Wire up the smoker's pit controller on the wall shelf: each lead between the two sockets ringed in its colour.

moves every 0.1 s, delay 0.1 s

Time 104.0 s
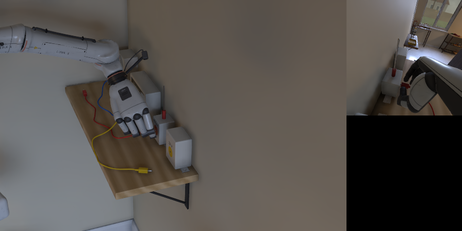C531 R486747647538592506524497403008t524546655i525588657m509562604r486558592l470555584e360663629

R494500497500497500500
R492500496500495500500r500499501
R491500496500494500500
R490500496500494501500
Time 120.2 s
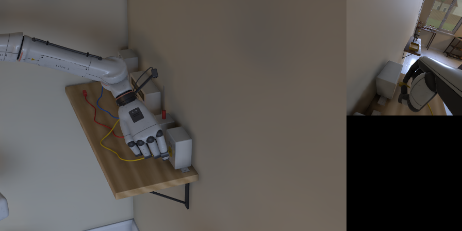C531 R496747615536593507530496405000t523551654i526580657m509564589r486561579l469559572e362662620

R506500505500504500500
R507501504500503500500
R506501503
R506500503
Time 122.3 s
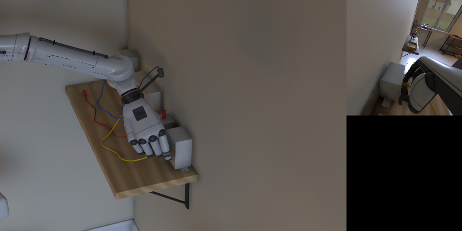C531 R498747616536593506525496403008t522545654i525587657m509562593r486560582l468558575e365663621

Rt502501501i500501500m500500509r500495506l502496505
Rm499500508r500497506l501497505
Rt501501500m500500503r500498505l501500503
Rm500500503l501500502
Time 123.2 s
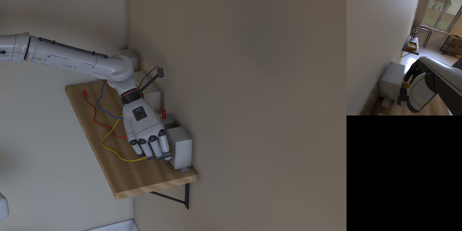C531 R497747616536593506526496403008t524546654i525588657m509562605r486557593l470555584e364663621

R490500496500495499500
R489500496501494500500
R490501496501494500500
R492501496500496499500
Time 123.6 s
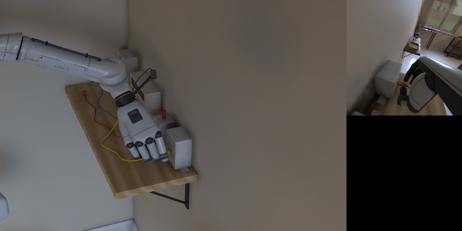C531 R494748615536593510534497406008t524546654i525588657m509562605r486557593l470555585e358661619

R495500498500498499500
R497499499500499500500
hold
hold
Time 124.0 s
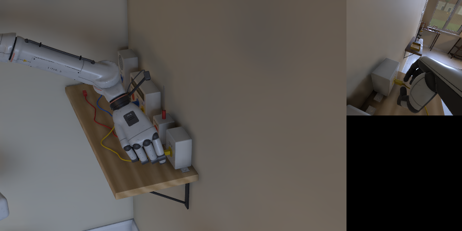C531 R492748614536593511537496407008t524546654i525588657m509562605r486557593l470555585e356660618

hold
Rt500504500i500494499
hold
Rt500504500i501495500
Rt500503500i500495500
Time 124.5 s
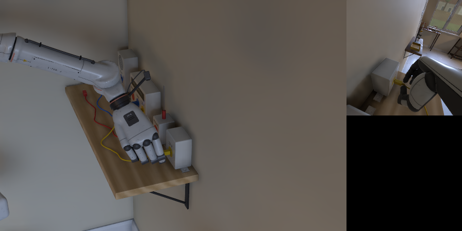C531 R492748614536593511537496407001t524550655i525583657m509562605r486557593l470555585e356660618

Ri500495500
Rt500503500i500495500
Rt500504500i500495500
Rt501504500i501495500
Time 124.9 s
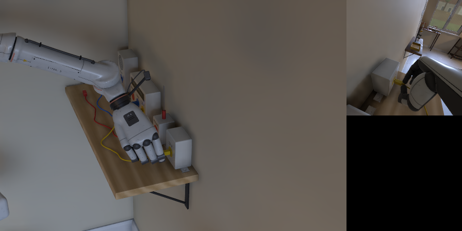C531 R492748614536593511537496407000t524552655i526578657m509562605r486557593l470555585e356660618

Rt500505499i500500499
Rt501501499i501498499
Rt501505497i501493497m500500499r500500499l500501498
Rt502509495i502489494m500499495r500500496l501501496
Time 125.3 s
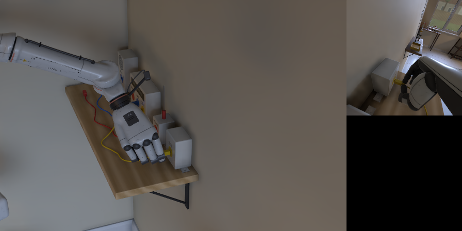C531 R492748614536593511537496407000t524553655i526577657m509562605r486557593l470555584e356660618

Rt502512494i502487493r500500496
Rm500500495r500500496l501501496
Ri502489494m500500495r500500496l501501496
Rr500500496
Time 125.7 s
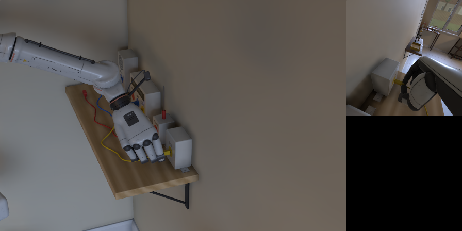C531 R492748614536593511537497407000t524553655i526575656m509561598r486557588l470557579e356660618

Rm500500496r500501496l500501497
Rm500500496r500501496l500501497
Rm500500496r499501496l500501497
R500499501m500501496r499501497l500501497
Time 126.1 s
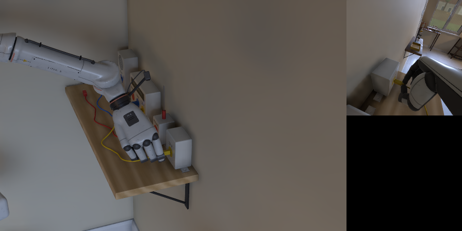C531 R492748614536593511537497407000t524553655i526575657m510561593r486558582l470558575e356660618

R502499501
R504499501m500502498r500502498l500501498
R506499502
R507499504
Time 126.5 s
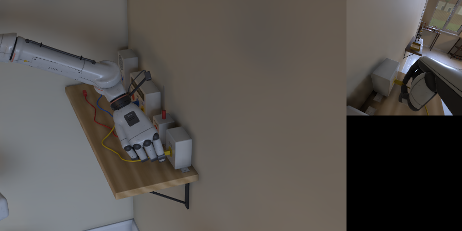C531 R493748614536593511536497407000t523553655i526575656m510563589r486560580l469560572e357660618

R509499505r499502499
R509499504
R509499504
R508499504
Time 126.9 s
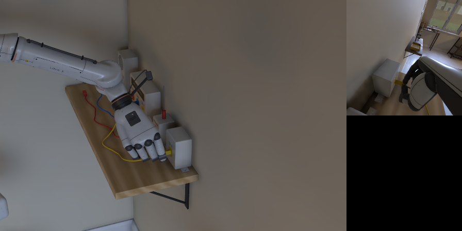C531 R494748614536593511536497407000t522553654i527575656m510564589r485561579l469560572e358661619

R505499503
R503499502
R500499501
R500499501
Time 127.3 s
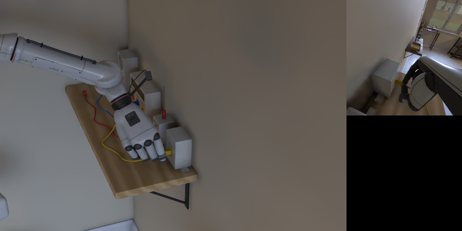C531 R493748614537592511536497407000t522553655i526575656m510564589r485561579l469560572e357660618

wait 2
Rt503510495i502492495m499500501r500500501l501499501
R500499501t502502497i500501498m500497505r500500504l501498505
Rt502494500i499511500m500500508r500497510l501497509
Rt502491501i498514501m500499509r500497511l501497510
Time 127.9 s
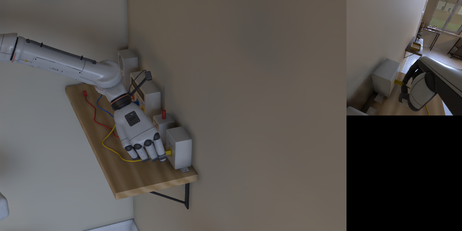C531 R493748614536593511536497407000t523552654i526577655m509562593r486560583l469558575e357660618

Rt501491501i498512501r500498508
R499500500t500495500i499505500m499500503r500499504
Rt500499500m500500503r500499502l501500501
Ri500499500m500500503
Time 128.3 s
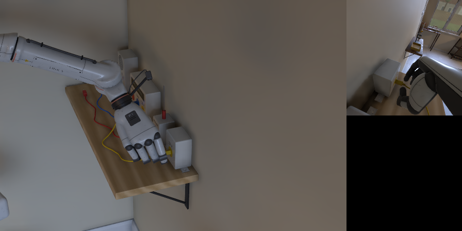C531 R493748614536593511537496407012t524543655i525590656m509562600r486557593l470555584e357660618

Rm500500503r500500501
Rm500500503
R498499500
hold
R497497499
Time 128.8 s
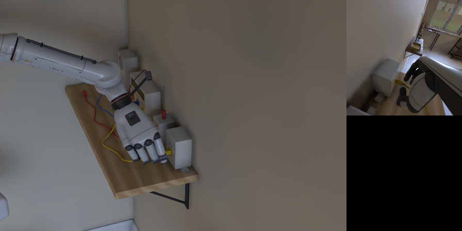C531 R493748614536593511537497407011t525544655i525590656m509561605r486557594l470555584e357660618

R497495498
R494490498
R490484497
R489482496
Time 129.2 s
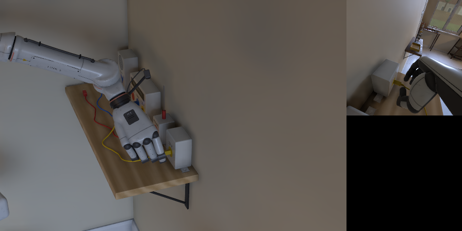C531 R491745613536593511537496407011t525544655i525590656m509561605r486557594l470555584e353659618

R490485496
R493492498
hold
hold
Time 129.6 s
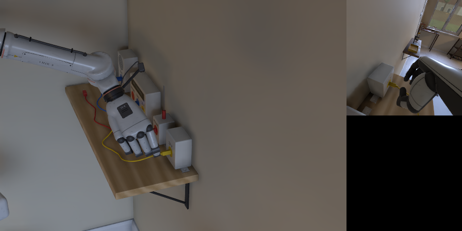C531 R488740612536593511537496407011t525544655i525590656m509561605r486557594l470555584e350658617

hold
hold
hold
R496499505500497500500t500499500i500501500
R492500512500494500500
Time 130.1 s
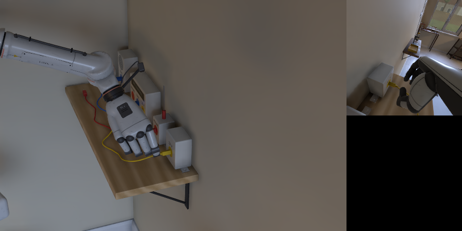C531 R488740612536593511537497407011t525544655i525590656m509561605r486557594l470555584e349658617

R486500523500490500500
R481501532500486500500
R478501536501484500500i500499500
R477501538501483500500
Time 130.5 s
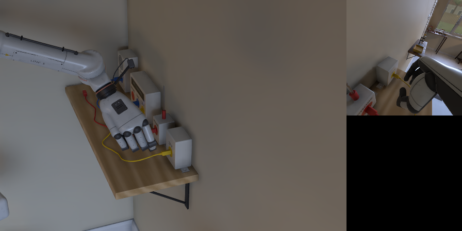C531 R482741622534593515550496414012t524543655i525591656m509561605r486557594l470555584e342657616

R477501539501482500500
R477501539501482500500
R477501540501481501500
R477502540501481501500
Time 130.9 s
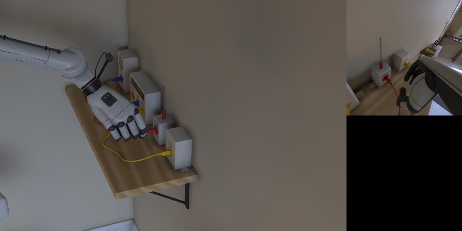C531 R470741641528593525573496432012t524543655i525590657m509561605r486557594l470555584e329656613

R477502539501482501500
R477501539501482501500
R477501539501482500500
R478502539501482500500
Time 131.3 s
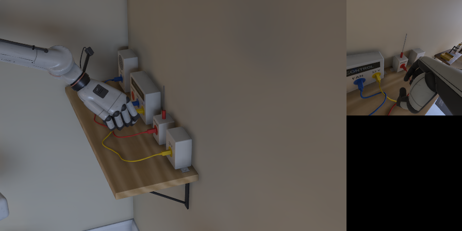C531 R459742659520593531589496454012t524543655i525590657m509561605r486557594l470555584e323657610

R478502540501481501500
R478501540502481501500
R477501540502482501500
R477502540501482501500
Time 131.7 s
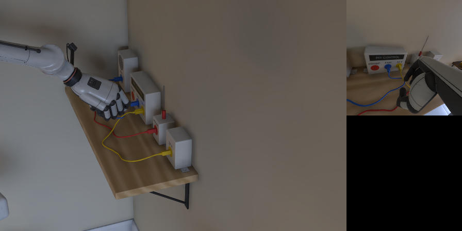C531 R448743676511593535598496480012t524543655i525590657m509561605r486557594l470555584e321657608

R477502541501481501500
R479502539501482501500
R479502539501482501500
R479502537502483501500
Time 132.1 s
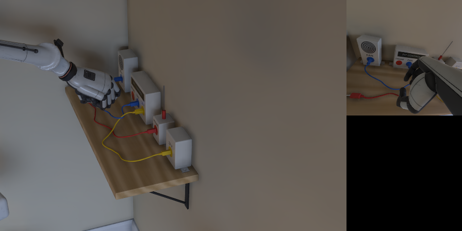C531 R438744691502593536600497504012t524543655i525590657m509561605r486557594l470555584e322657608

R481501535502485500500
R483500532502486500500
R487500523501490501500
R492500514501494501500
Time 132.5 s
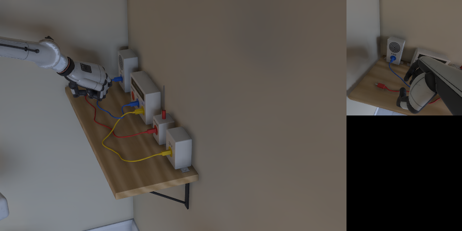C531 R428745707492593536596497529012t524543655i525590657m509561605r486557594l470555584e326657610

R496499506501497501500
hold
R500499500
R500500499501500500500
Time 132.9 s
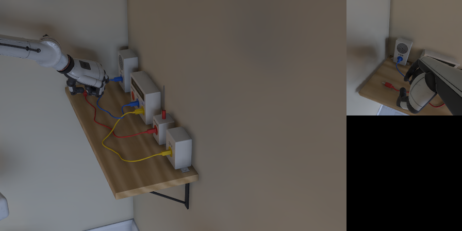C531 R426745710490593536594497533012t524543655i525590657m509561605r486557594l470555584e327657610

hold
hold
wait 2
R501500500
hold
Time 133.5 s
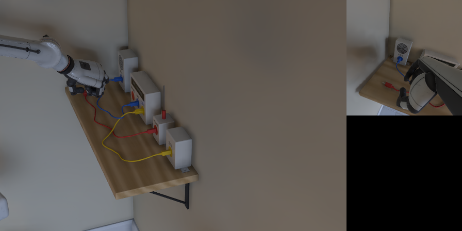C531 R426745710490593536594497533012t524543655i525590657m509561605r486557594l470555584e327657610

hold
hold
R499501503
R497503508
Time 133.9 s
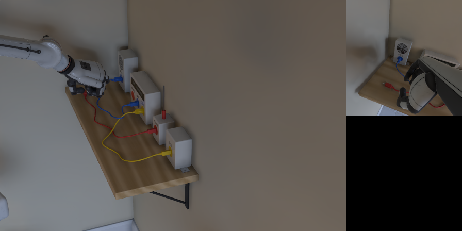C531 R426746711490593536594497533012t524543655i525590657m509561605r486557594l470555584e327657610

R495506515
R493508519500501500500
R493510521
R494510519
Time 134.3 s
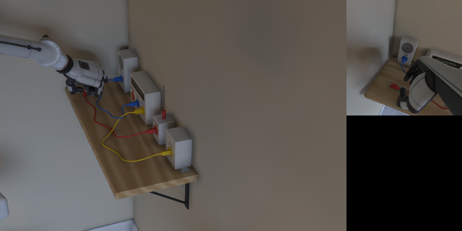C531 R424749718490593536595498532012t524543655i525590657m509561605r486557594l470555584e331656613

R496509513
R497510507
R498509502501501499500
R499509499
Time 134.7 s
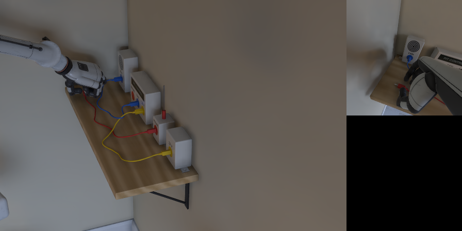C531 R422754722491593536595497531012t524543655i525590657m509561605r486557594l470555584e333656616

R500506499
R500505499
hold
hold
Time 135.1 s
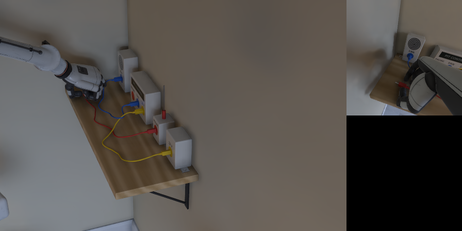C531 R422756722491593537595497531011t525543654i525590657m509561605r486557594l470555584e333656616

hold
Rt500504500i501495500
R500500499
Ri500495500
Rt499503500i500495500
Ri500495500
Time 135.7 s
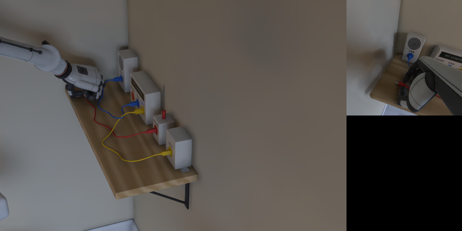C531 R422756722491593537595497531005t525547654i525585657m509561605r486557594l470555584e333657616

Rt499503500i500495500
Rt500503500i501495500
Rt500499500i500499499
Rt500503499i501496498m500500499r500500499
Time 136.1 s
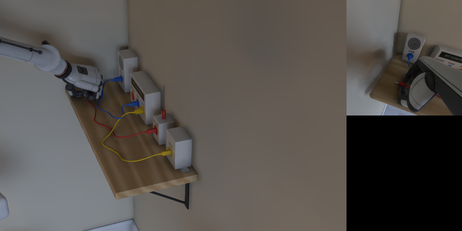C531 R422756722491593537595497531001t525549655i526580657m509561605r486557594l470555584e333656616

Rt500506498i501493497m500500496r500500496l500501497
Rt500507498i501493497m500500495l501500496
Rt501506498m500500495r500500496l501501496
Rt500504499i500497498m500500495r500500496l501501496
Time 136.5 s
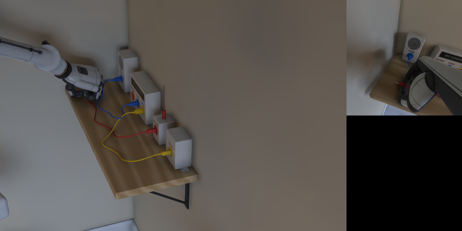C531 R422756722491593537595497531000t524549654i526579657m509562601r486557591l470556581e333657616

Rm500500496r500501496
Ri501496498m500500496r500501496l500501497
Rm500501496r500501497l500501497
Rr500501497
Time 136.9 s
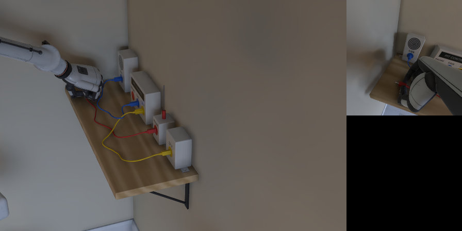C531 R422756722491593537595497531000t524549654i526579657m509562595r486558585l470557577e333656616

Rr499502498
hold
R500498500t501506498i501494497
R500495500t501508497i501492496m500501499r500501498l500501499
R501490498m500501498r500502498l500501498
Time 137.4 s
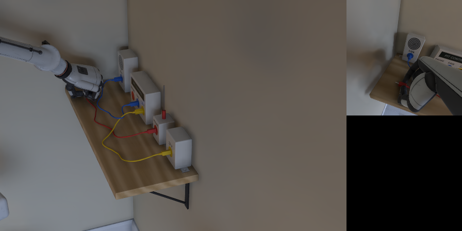C531 R422756722491593537595497531000t524550654i526579657m509563593r486559583l469558575e333657616

R504484495500501500500m500501497r500502498
R510480491500504500500r500501498
R517478486500507499500
R518482484500511499500t501508497i502491496l500500499
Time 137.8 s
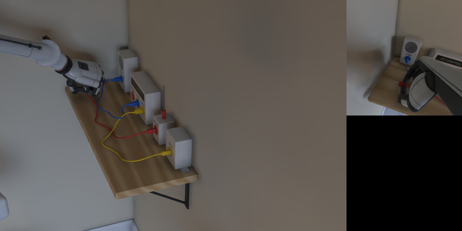C531 R426749720493593537596496527000t525550654i526579657m510564590r486561580l469559573e331656614

R514489487500514499500t501510496i502490495
R511494490500517498500t501512495i502488494
R508498492500518498500t501513494i502487493
R507500493499518498500t502515493i503486492
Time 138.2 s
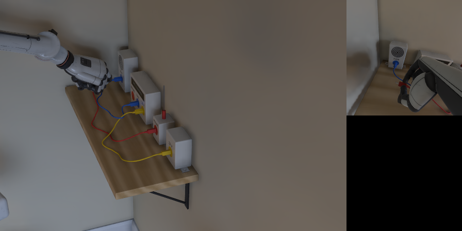C531 R432744715503592538600495505000t524550654i526579657m510564589r486561580l468559572e330656613

R507500493499519498500t502516493i503484491
R507500494499519498500
R507500494499519498500
R507500494499519497500
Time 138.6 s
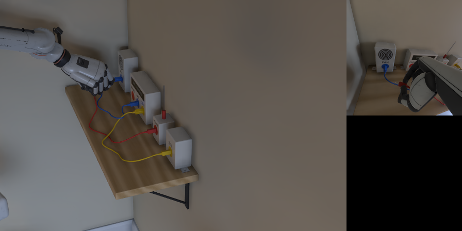C531 R436744712516592535597493476000t524550654i526579657m510564589r486561580l468559572e333656616

R506500494499518498500
R506500495499518498500
R506501495498519498500
R507501495498519499500
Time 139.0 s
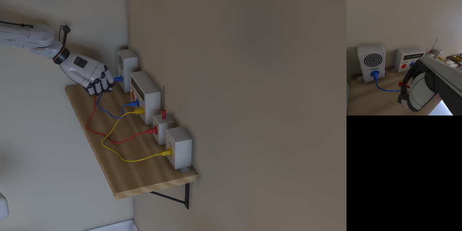C531 R440744709526592530588490453000t524550654i526579657m510564589r486561580l468559572e336657621

R507501494498518499500
R507501494498518499500
R507500495498519499500
R507500494498519499500
